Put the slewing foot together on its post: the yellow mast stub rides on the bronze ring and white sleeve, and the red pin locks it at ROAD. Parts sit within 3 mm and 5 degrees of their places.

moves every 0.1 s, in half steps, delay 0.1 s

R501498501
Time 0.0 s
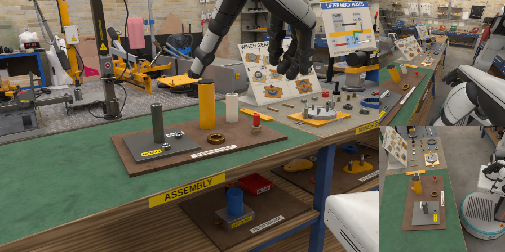C520 R522519381477587544590502543136t521485675i530648677m506649678r482650673l460647646e606464367

Ri499500500m500498500
Ri497500500m500473498r500485502l500497502
Ri494500500m501437479r501441491l502469509
Ri493500499m502424446r502417458l509424494
Rm503447440r503432425l510415454
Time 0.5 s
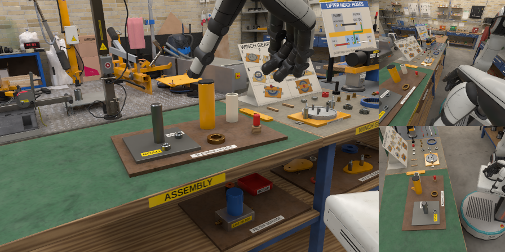C520 R522519381477587544590502543109t521484675i524647677m507583652r483586659l464606654e606464367

R504500502m502479459r502471436l506448436
Rr501495468l501487452
Rm500499491l500501483
Ri500501500m500500493r501500497l501502492
R501504510501498499500t500506501i500496500l501501495
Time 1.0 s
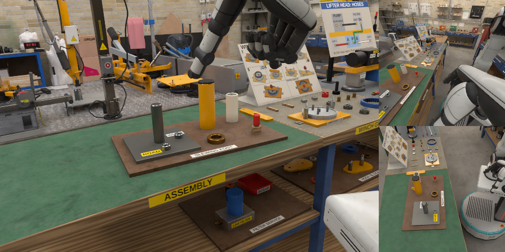C520 R522519381477587544590502543097t521484675i522643678m509562607r486557595l469555588e606464367

R498514524502496496500t500511501i500490500
R495530544504494493500t500514501i500488500
R494544564504492490500t500513500i500489500
R495552579504488490500t500512500i500488500
R498556590504486493500t500513500i500488500
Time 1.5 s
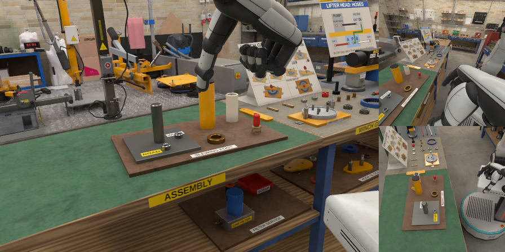C520 R520529394481587546587494549069t522504677i522626678m509562605r486557594l470555585e606464368

R501558593503486494500t500513500i500489500
R502558589501486499500t500512500i500496500
R502558589500484500500t500503500i500495500
R504556591499482501500t500503500
R505556592498482504500
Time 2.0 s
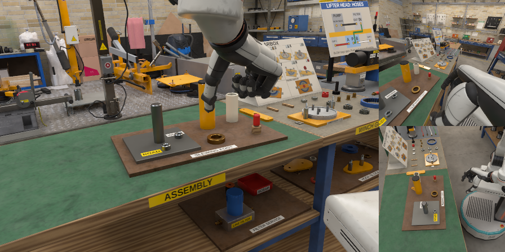C520 R519546419477587543579491561050t522517677i522614678m509562605r486557594l470555585e609463371

R505558592498482504500t500513499i500489499m500500497r499500497l500501497
R504556591497480506500t500501500i500498500m500500501r499500500l501500500
R502556592497478506500t500499500i500503500m500500501r500500501l500500501
R502554592497478506500
R502554595497476506500
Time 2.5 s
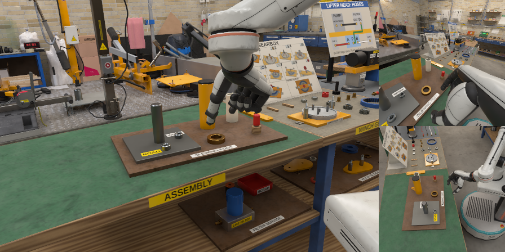C520 R519561441467587536568496573045t522521676i522612678m509562605r486557594l470555585e612463373

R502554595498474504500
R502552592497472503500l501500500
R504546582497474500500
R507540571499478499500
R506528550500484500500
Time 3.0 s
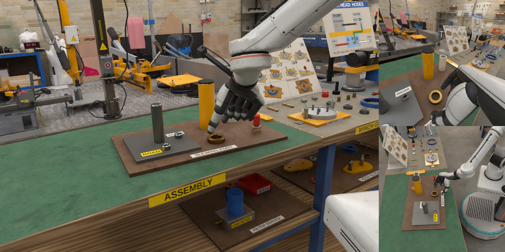C520 R518576467458588521546500589046t522520676i522613678m509562605r486557594l470556585e608464379

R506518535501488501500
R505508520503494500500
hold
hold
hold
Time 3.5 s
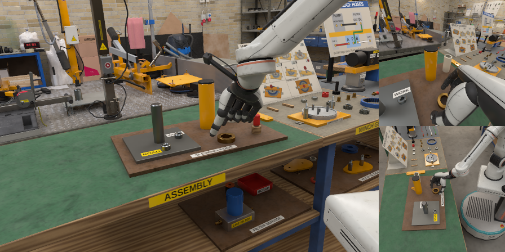C520 R519579472457588519541500591046t522520676i522613678m509562605r486557594l470556585e606464381

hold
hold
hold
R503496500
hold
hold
